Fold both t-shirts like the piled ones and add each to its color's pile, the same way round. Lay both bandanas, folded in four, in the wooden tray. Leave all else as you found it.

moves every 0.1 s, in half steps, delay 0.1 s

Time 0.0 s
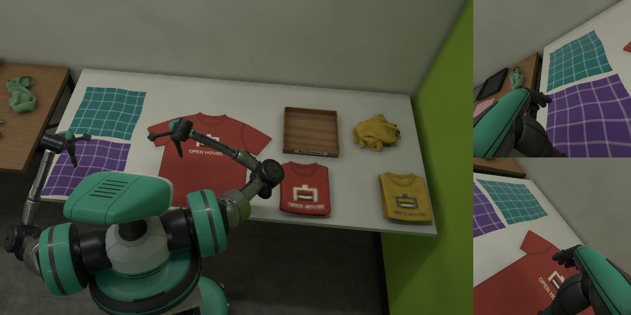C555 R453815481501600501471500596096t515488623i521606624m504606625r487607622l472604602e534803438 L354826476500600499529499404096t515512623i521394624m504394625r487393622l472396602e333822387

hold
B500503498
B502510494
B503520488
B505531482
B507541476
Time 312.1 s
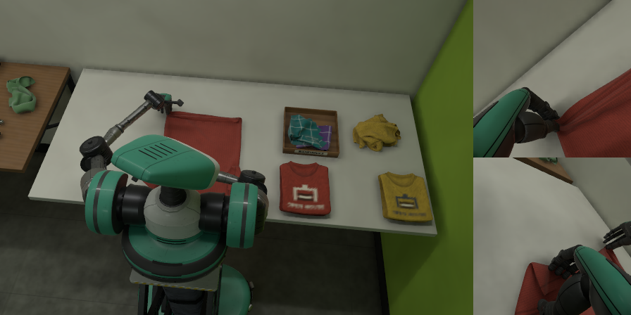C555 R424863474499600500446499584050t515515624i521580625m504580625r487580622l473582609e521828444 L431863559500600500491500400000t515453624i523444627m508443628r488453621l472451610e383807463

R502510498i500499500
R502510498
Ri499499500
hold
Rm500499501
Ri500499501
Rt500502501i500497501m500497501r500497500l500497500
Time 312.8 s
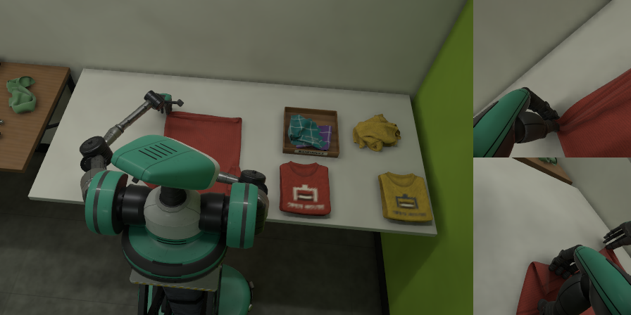C555 R424864474499600502446498584050t515515624i521579625m504580625r487580622l473582609e522828444 L431863559500600500491500400000t515453624i523444627m508443628r488453621l472451610e383807463

Rt500505500i500495500m500495500r500495500l500495500
Ri500495500m500495500r500495500l500495500
Rt500505500i500494500m500495500r500495500l500495500
Rt500504500i500495500m500495500r500494500l500495500
Ri500494499m500495500r500494500l500495500
Rt500504500i500494500m500496500r500494500l500495500
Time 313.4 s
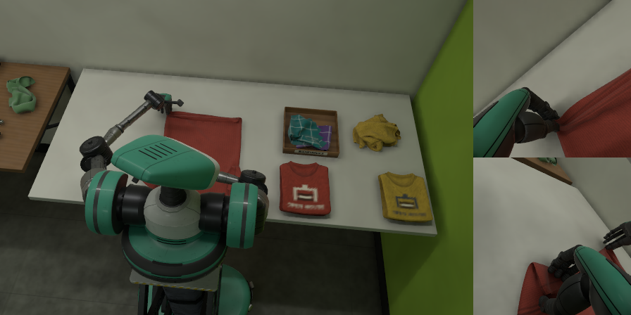C555 R424864474498600502446498584039t515520624i521575626m504573625r487572622l473575609e522828444 L431863559500600500491500400000t515453624i523444627m508443628r488453621l472451610e383807463

Rt500504500m500496500r500494500l500495500
Rt500504500i500496500m500496501r500494500l500495500
Rt500505500i501494500m500496501r500494500l500495500
Rt500505500i501494500m500496501r500494500l500495500
Rt500505500i500494500m500495500r500494500l500495500
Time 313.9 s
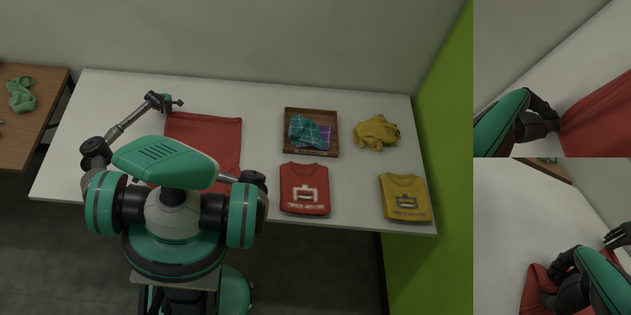C555 R424864474498600501446498584028t515525624i521569626m504566625r487562622l472567609e522828444 L431863559500600500491500400000t515453624i523444627m508443628r488453621l472451610e383807463

Rt500505500i500494500m500495500r500494500l500495500
Rt500505500i500494500m500495500r500494500l500495500
Rt500506500i500494500m500496501r500494499l500495500
Rt501506500i500493500m500496501r500494499l500495500
Rt501506499i500493499m500495500r500494500l500495500
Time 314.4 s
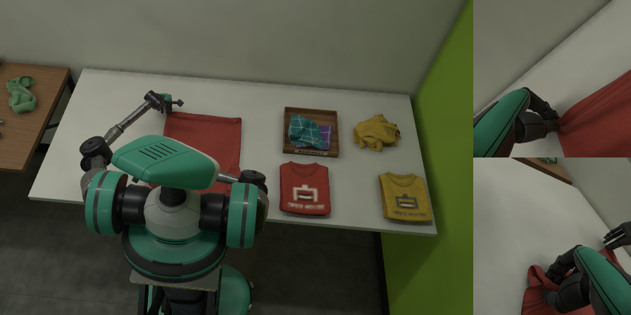C555 R424864474498600501446498584013t514532625i521561626m504559625r487553622l472559609e522828444 L431863559500600500491500400000t515453624i523444627m508443628r488453621l472451610e383807463

Rt501507500i500492500m500495500l500495500
Ri500493499m500495500l500495500
Rt500507500i500499499m500495500l501495500
Rt500504499i500500499m500494500
Rt501513496i499493497m500497498
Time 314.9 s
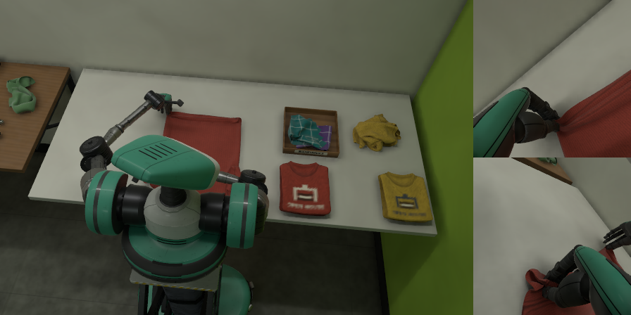C555 R424864474499600501446498584003t514535626i521553626m504553626r487548622l472551609e522828444 L431863559500600500491500400000t515453624i523444627m508443628r488453621l472451610e383807463

Rt503529488i498483493m501493496
Rt506543479i498477489m501490494
Rt507546475i499475488m501488494
hold
hold
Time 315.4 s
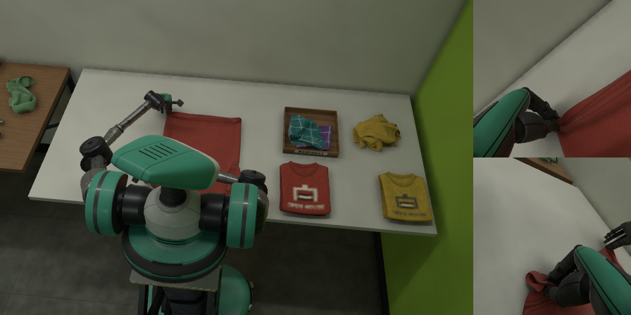C555 R424864474499600501446499584000t513536625i520551626m502551625r487548622l473549609e522828444 L431863559500600500491500400000t515453624i523444627m508443628r488453621l472451610e383807463

Rt507545475
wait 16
R502500500 L504494499
R506488499 L508488500
R510472500 L514478499
R514458499 L520472498
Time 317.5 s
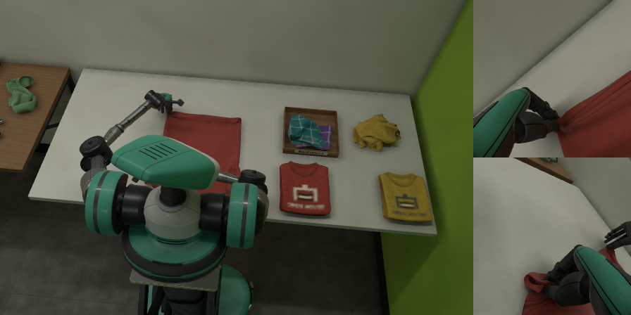C555 R425863474499600500446499584000t514538625i522551626m502550625r487548622l473549609e522828444 L432862559500600500491500400000t515453624i523444627m508443628r488453621l472451610e383807463

R518452496 L526468497
R520452496 L528468496
R522454495 L530468496
R524454497 L530468496
R528456496 L530468498
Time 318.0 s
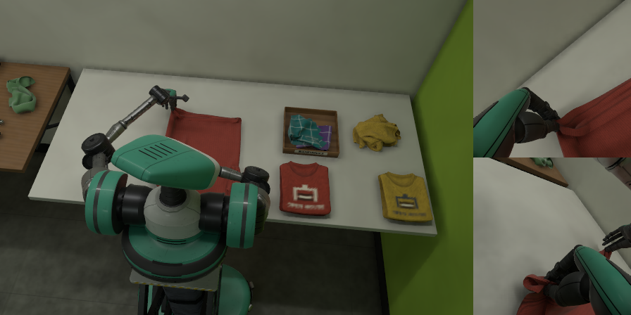C555 R429852473499600501446499584000t514538625i522551626m502550625r487547622l473549609e525825446 L438854558500600500491500400000t515453624i523444627m508443628r488453621l472451610e385805465

R530458496 L532468497
R532462495e522482508 L532470497
R536466495500500498500 L536472495
R538468494 L536472497
R542472495 L540476496
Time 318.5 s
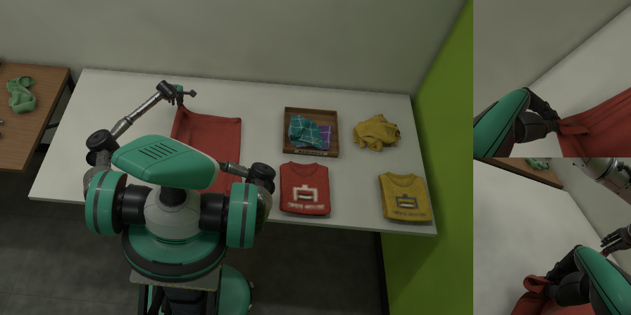C555 R437842472499600501446499584000t514538625i522551626m502550625r487547622l473549609e531822447 L446846558500600500491500400000t515453624i523444627m508443628r488453621l472451610e390802467

R544476495 L540480496
R546482495 L540484496
R544486495 L536486497
R538490496 L532490495
R530494498 L524494497
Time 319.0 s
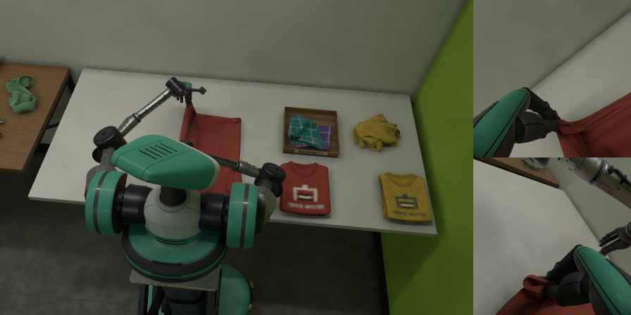C555 R448836471500600501446499584000t514538625i522551626m502550625r487547622l473549609e540821445 L456842557500600500491500400000t515453624i523444627m508443628r488453621l472451610e396800469

R520498498 L518496498
R510498498
hold
hold
R500500500
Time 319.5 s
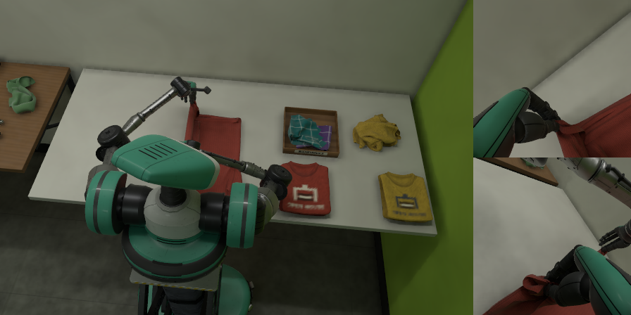C555 R453836471500600500446500584000t514538625i522551626m502550625r487547622l473549609e544820444 L460841557500600500491500400000t515453624i523444627m508443628r488453621l472451610e399799470

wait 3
R500500500 L502500498
R502506500 L502506500
R506514499 L504512499
R510524500 L506520499e502502500
R514530499 L510526498
R512534500 L508528498
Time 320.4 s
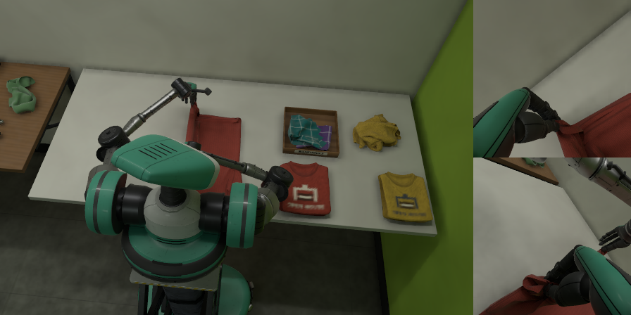C555 R454838471500600501446500584000t514538625i522551626m502550625r487547622l473549609e546821442 L460843556500600500491500400000t515453624i523444627m508443628r488453621l472451610e400800470

R510536498 L508530498
R508536498 L502530500
R506536499 L502532500
R504536499 L502530500
R502538500 L502530500
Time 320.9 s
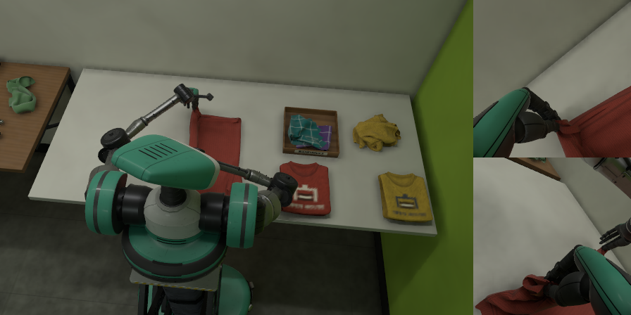C555 R456847470500600500446500584000t514538625i522551626m502550625r487547622l473549609e550824437 L462851556500600500491500400000t515453624i523444627m508443628r488453621l472451610e401803469

R502534500e510504490 L502528500
R502530500 L502524500
R502522500 L500516500
R500514500 L500512500
R500506500
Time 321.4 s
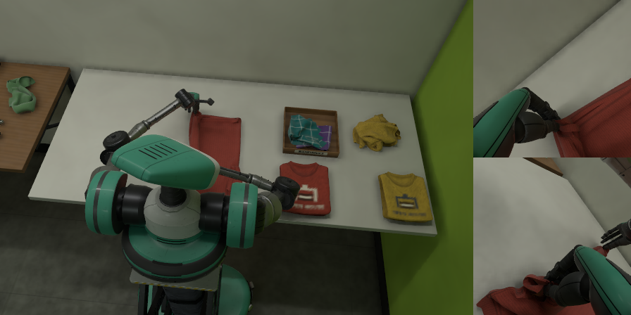C555 R457855470500600500446500584000t514538625i522551626m502550625r487547622l473549609e552826434 L462857556500600500491500400000t515453624i523444627m508443628r488453621l472451610e403805468

hold
hold
hold
R494494499501500504500 L492492500501500504500
R484486501500500508500 L486486501502500508500
R474478501500500512500 L476478503501500514500
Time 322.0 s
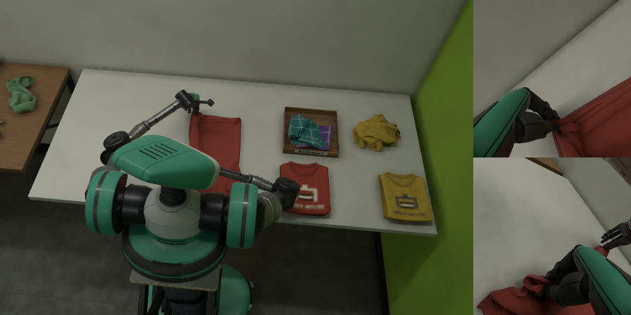C555 R456856470499600500446499584000t514538625i522551626m502550625r487547622l473549609e552826434 L462858556499600500491500400000t515453624i523444627m508443628r488453621l472451610e403806468

R468474503501500516500 L470474502502500518500
R462476504502500520500 L466472503502500520500
R458480503503500524500 L464478503503500522500
R456490503503500524500 L462488504501500524500
R456496503501500526500 L460496504501500524500
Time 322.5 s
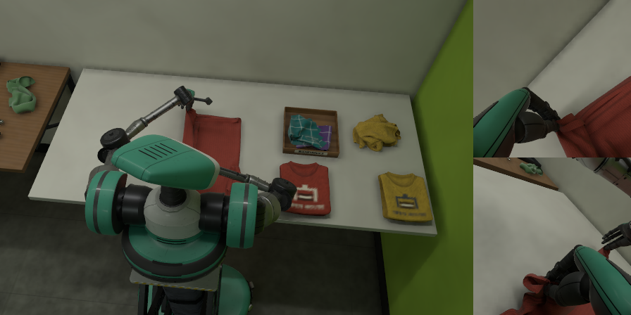C555 R447850471484599502447490584000t514538625i522551626m502550625r487547622l473549609e548828434 L454852557484599502491500400000t515453624i523444627m508443628r488453621l472451610e401802469

R456500505501500526500 L460500502501500524500e495486503
R456502505503500526500 L460500502503500524500t506460476
R454504504503500526500i496474487 L460500504503500524500
R454504504503500526500 L462504502503500524500
R460506504503502524500e486518482 L464504503501500522500
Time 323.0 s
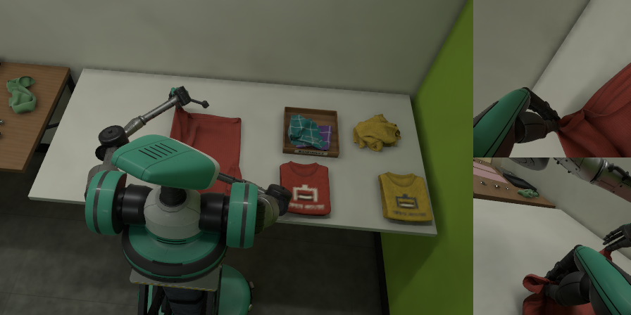C555 R435850472463593503450477584000t513538625i522551626m501550625r487547622l473549609e545834431 L443852558464593504491500400000t515452624i523444627m508443628r488453621l472451610e399800470

R466506503503502522500 L470504502502500518500
R474504501502500518500 L478504503501500514500
R482506500500500512500 L484504499502500510500
R490502500501500506500
L496500501500500502500
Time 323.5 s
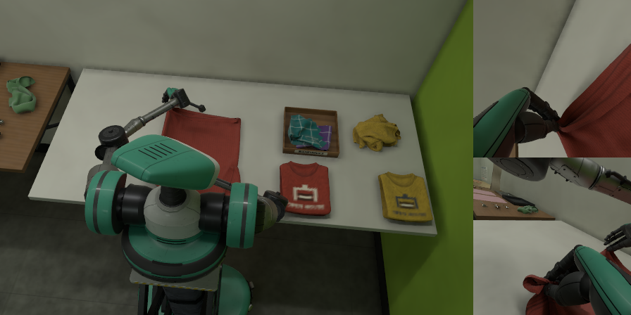C555 R426851473448585505455468583000t513539625i522551626m501551625r487547622l473549609e542838427 L435853559451587505491500400000t515452624i523444627m508443628r488453621l472451610e399799470

hold
hold
hold
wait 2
R508498498501500506500 L508496498501500504500
R516494497502500512500 L514494499500500508500
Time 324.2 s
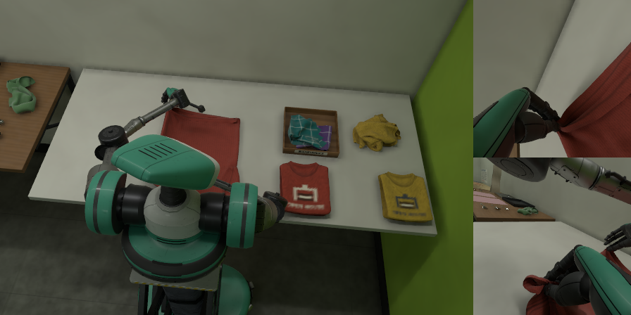C555 R426851473447585505455467583000t513539625i522551626m501551625r487547622l473549609e541838427 L435853559450587505491500400000t515452624i523444627m508443628r488453621l472451610e399799470

R525492495502500518500 L522490497500500512500
R531490493503500522500 L526490499501500514500
R536494495503500522500 L532492497501500514500
R536496495502500520500 L534494497501500514500
R534500495501500516500 L534496497502500510500
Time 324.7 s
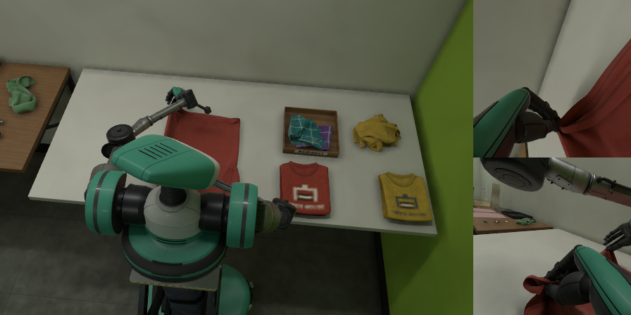C555 R431849472435576506461460583000t513539625i522551626m501551625r487547622l473549609e550838419 L440851559442581505490500400000t515452624i523444627m508443628r488453621l472451610e407798470

R534502495501500514500 L534500497502500508500
R534504497500500512500 L532502497
R536506497500500510500 L532504495501500504500
R534508497502500510500 L532506495
R532510497502500508500 L532508495500500502500
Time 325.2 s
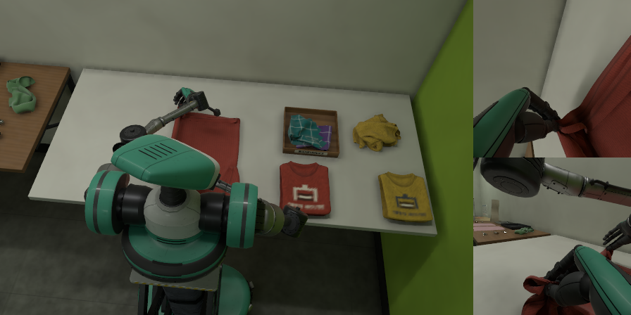C555 R440850471427568507466455582000t513539625i522551626m501551625r487547622l473549609e559836411 L448851558437577506491500400000t515452624i523444627m508443628r488453621l472451610e419798469

R528512498501500506500 L530508496500500502500
R526510499 L524510497
R518510498 L518508498
R512506498 L512506500
R506504499
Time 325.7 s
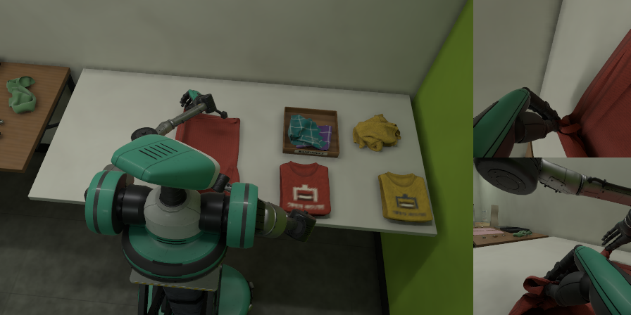C555 R447852470424564507468453582000t513539625i522551626m501551625r487547622l473549609e564833406 L455853557436577506491500400000t515452624i523444627m508443628r488453621l472451610e428798467

hold
hold
hold
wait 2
R504502499 L504502499
R506506499 L508506498501502496500
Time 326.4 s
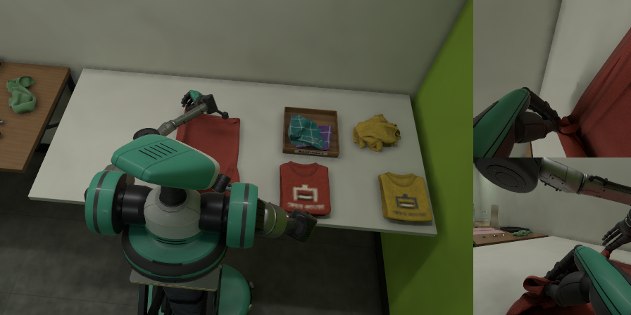C555 R447853470424565507467453582000t513539625i522551626m501551625r487547622l473549609e565833406 L455853557436577506491500400000t515452624i523444627m508443628r488453621l472451610e430798466

R512512500500500498500 L511510496502502491500
R514514499499500496500 L511514496504502489500
R516516499499500494500 L511516496504504489500
R516516497499500494500 L509518494504504491500
R514514497499500494500 L507518494502502491500
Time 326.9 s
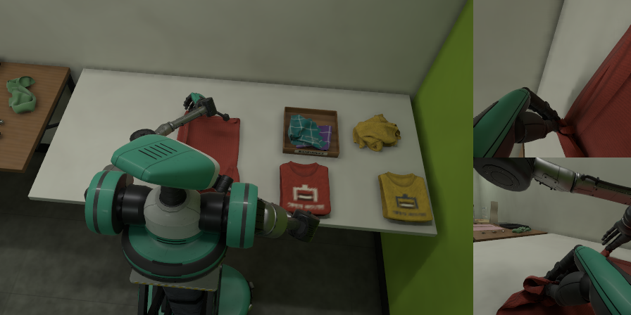C555 R451856470426567507466454582000t513539625i522551626m501551625r487547622l473549609e567831405 L458857557442581510488503401000t515452624i523444627m508443628r488453621l472451610e426800467

R510512498499500494500t508543476 L507516496503502493500
R508510500 L504510497503502495500
R506508499m504488494 L504508497501502496500
hold
Rm502487493 L500502500
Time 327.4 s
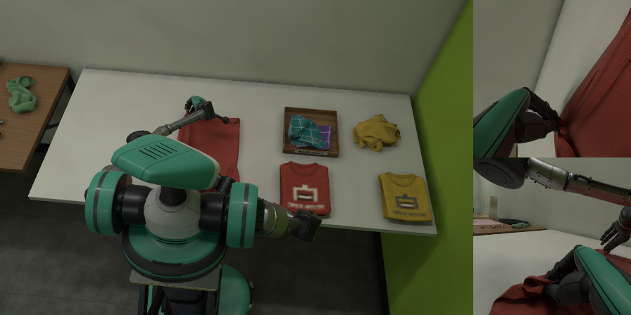C555 R453859470428569506465456583000t514540625i522551626m506552626r487547622l473549609e568830404 L460860556447584512487506401000t515452624i523444627m508443628r488453621l472451610e423803467

L500500500
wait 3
Rt506542476i495475487 Lt506461477l500499500
Rt504530485i497485493m496493495r500506500l498506501 Lt504475487i497517492m497511493r499494501l499495500
Rt501503497i499506500m497507499r500514501l498517501 Lt501504498i498498498m497497497r499486501l498485501
Rt500484499i497517499m498514499r499522500l500523500 Lt501520500i499486499m498484499r499475502l499480500
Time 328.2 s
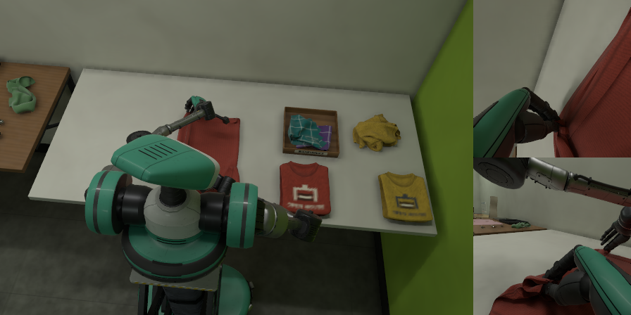C555 R453859470428569506465456582000t515541625i526551626m506554626r487550622l472552610e568830404 L460860556447584512487506401000t514453624i522443627m506442628r487449622l472448610e423803467

Rt500479500i495521499m499518499r501515500 Lt501527500i499484499m498487498r500482500l501481499
Rt500479501i497517499m499515500r501509499 Lt500525500i500485499m499489499r501490499
Rt500492501i499507500m499507500r501506499l501504499 Lt500511500i500495499m499497499r501497498l501494499
Rt500499500i500501500m500501500
hold
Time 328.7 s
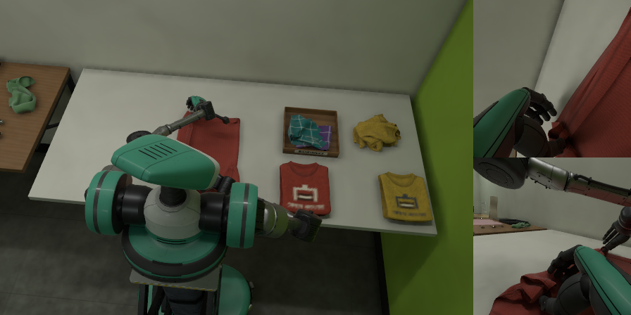C555 R453859470428569506465456582039t515520625i521574625m504574625r488571621l473574609e568830404 L460860556447584512487506401038t515480624i521427625m504427625r488428621l472426609e423803467

Ri500499500 Lt500499500r500499500
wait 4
R502494500501500496500 L502494500
R506488499501500494500 L504488499502500498500
R510480500500500492500 L510482500501500494500
R514478499498500490500 L510478500499500494500
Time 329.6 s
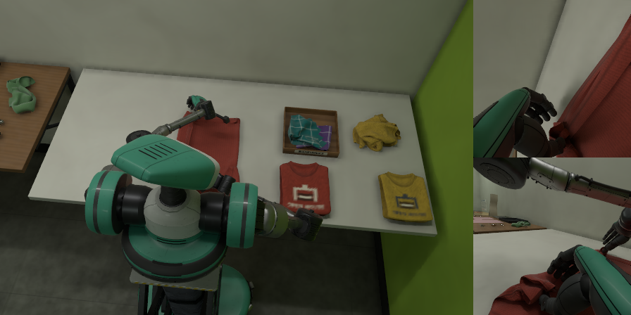C555 R454857470430571507464457582037t515521624i521572625m504573625r488573621l473575609e569829405 L460859556447584512487506401036t515479624i521427625m504427625r488427621l472425609e423802467

R514474499498500490500e520472518 L512474500499500494500e495484507
R514474497498500490500e518472517 L512474500499500494500e493484508
R514476497500500490500e515474513 L510478500501500494500e495488505
R512480498500500492500 L508480500499500494500
R508484498501500494500 L506484501499500496500
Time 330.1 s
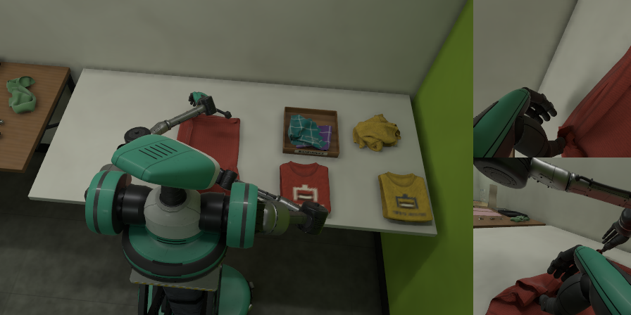C555 R458852469436577506460461583037t515521624i521572625m504573625r488573621l473575609e573823408 L464854556452587512487506401036t515479624i521427625m504427625r488427621l472425609e421800468

R506488499499500494500 L504488499499500496500
L502494500
L500498500
hold
hold
R513494501499502494500t500497500i500503500m500503500r500503500l500503500 L491494496499500496500t500504500i500496500m500496500r500496500l500496500
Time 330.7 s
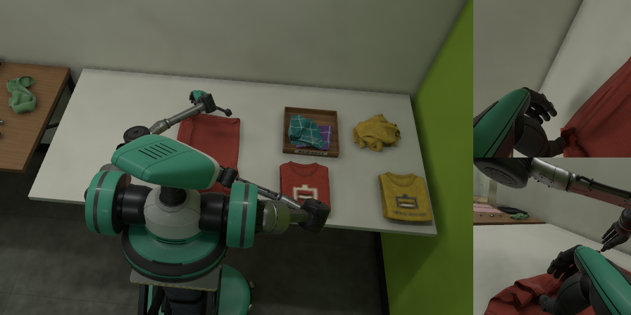C555 R459850469439579506459462583037t515521624i521572625m504573625r488573621l473575609e574820409 L464852556454588511487506401036t515479624i521427625m504427625r488427621l472425609e421799469

R529488504497504486500t500494500i500506500m500506500r500506500l500506500 L480488492496498493500t500507500i500493500m500493500r500493500l500494500
R547480511494508479500m500505500 L464480485495498487500
R558476514492510473500 L459476478494498481500m500497500l500496500
R565472519491512469500 L455472471492498479500
R568474523490512469500 L458472466492498479500
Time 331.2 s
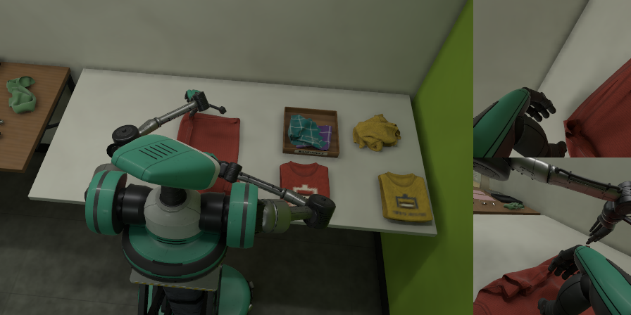C555 R468847471450586506459471586048t515516624i521578625m504578625r488579621l473580609e578813410 L459849553462592508489504401050t515485624i521421625m504421625r488421621l472419609e409799470

R571476528490512469500 L461474459494498479500
R574480533491514469500 L465478452494498479500
R574484540492514471500 L472480445494500481500e427504483
R575490546493514475500 L481486439494502481500e432504479
R574492552495516477500 L488490435494506483500
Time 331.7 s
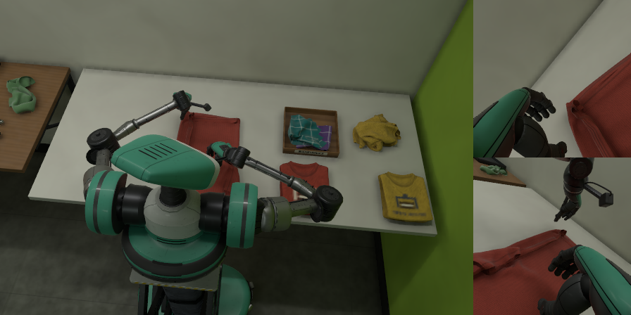C555 R487843479475597503464488593048t515515624i521578625m504578625r488579621l473581609e582803412 L451843542479598503490501400050t515486624i521420625m504421625r488420621l472418609e388801467

R573496554496518480500 L496494431495512485500
R567498557496520482500 L501496426497518486500
R566500560497522484500 L504498423497522486500
R561498565497522486500 L508498421495526487500
R555498568498522488500e487498533 L511498418494530489500
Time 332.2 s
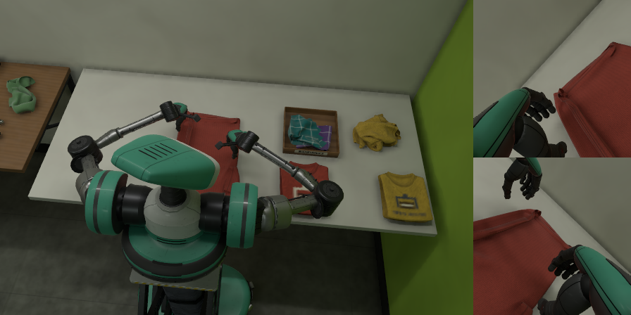C555 R506842493492600501479497598048t515515624i521578625m504578625r488579621l473581609e581801416 L450841524493600503479501402050t515486624i521420625m504421625r488420621l472418609e373804460

R546498574498522490500e480500541 L517498415496532491500e460498474
R534500577498520492500 L523500414497530495500
R518500576499518496500 L535500413497528496500
R505504573502514498500 L546504417498524498500
R498506568502512500500 L556504425498520500500
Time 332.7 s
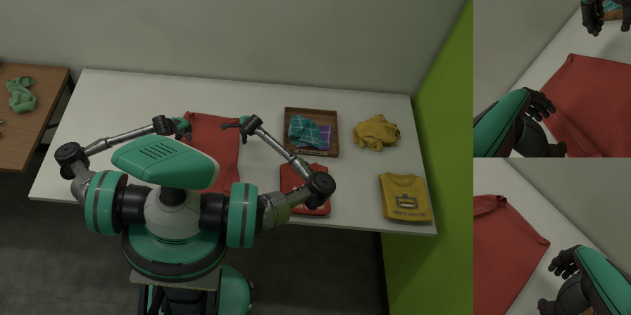C555 R517842512499600499497501600048t515515624i521578625m504578625r488579621l473581609e576802426 L455841503500600501455501411050t515486624i521420625m504421625r488420621l472418609e364805454

R493508565502512500500 L561508430498518500500
R490510559502510500500 L566510435498516500500
R489512555502508500500 L569510439500514500500e550514524
R488514550502506500500 L574510442500514500500
R487518546502506500500 L574512446500514500500
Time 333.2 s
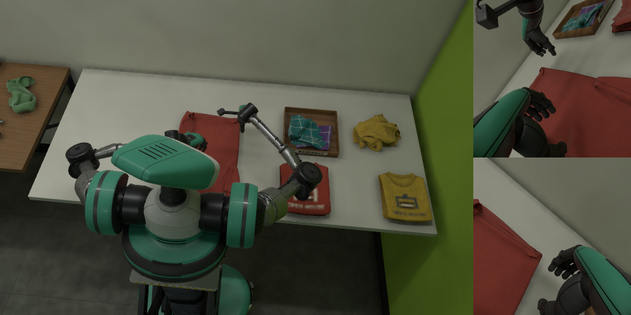C555 R516844528500600500506500600048t515515624i521578625m504578625r488579621l473581609e566804437 L471843485500600500442500418050t515486624i521420625m504421625r488420621l472418609e372809458

R487520544 L575516450498512498500
R486522540502502500500 L576520451500510498500
R485528534 L574530454500508500500
R483536528 L571538461500508500500
R484540522e476508513 L563542468e556518503
